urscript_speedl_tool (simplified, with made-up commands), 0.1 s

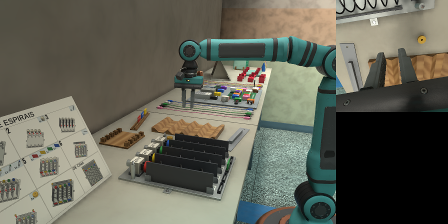R 90 312 1204, 1 100 0, -96 1 27, 22. Base. Camera 1348, 1 27 96, 100 -2 0

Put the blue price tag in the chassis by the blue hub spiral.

speedl(in_tool([-0.169, 0.160, 0.042, -0.01, 0.00, -0.07]), a=5)
rq_move(205)
set_base([0.000, 0.000, 0.00])
